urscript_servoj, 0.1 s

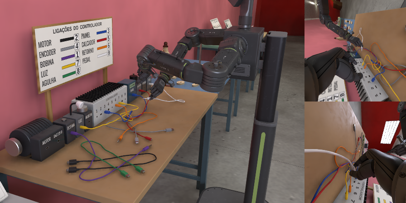R joints 89 13 -124 92 -13 -3 44, 496 123 85, 61 37 -71, -50 87 2, 2, tips 12 29 105, 13 51 106, 6 37 53, -8 36 47, -18 35 43. L joints -18 79 25 109 117 -65 -98, 452 370 241, 57 -5 -82, 9 100 0, 18, tips 12 -18 104, 13 -60 106, 6 -37 62, -8 -34 55, -18 -33 50. Torso joints 781. Base. Camera -146 1685 652, 35 -88 -33, -92 -38 2
servoj([1.5574, 0.2273, -2.1595, 1.6135, -0.2340, -0.0460, 0.7758]) # right
rq_move(248) # right
set_thumb([0.012, 0.029, 0.105]) # right
set_index([0.013, 0.051, 0.106]) # right
set_middle([0.006, 0.037, 0.053]) # right
set_ring([-0.008, 0.036, 0.047]) # right
set_little([-0.018, 0.035, 0.043]) # right
servoj([-0.3060, 1.3799, 0.4339, 1.8966, 2.0471, -1.1285, -1.7123]) # left
rq_move(199) # left
set_thumb([0.012, -0.018, 0.104]) # left
set_index([0.013, -0.060, 0.106]) # left
set_middle([0.006, -0.037, 0.062]) # left
set_ring([-0.008, -0.034, 0.055]) # left
set_little([-0.018, -0.033, 0.050]) # left
set_torso([0.781])
set_base([0.000, 0.000, 0.0000])

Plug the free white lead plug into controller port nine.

servoj([1.6141, 0.1802, -2.2195, 1.6476, -0.1223, -0.2576, 0.8475]) # right
rq_move(255) # right
set_thumb([0.014, 0.043, 0.100]) # right
set_index([0.015, 0.037, 0.101]) # right
set_ring([-0.009, 0.036, 0.047]) # right
rq_move(200) # left
set_base([0.000, 0.000, -0.0001])
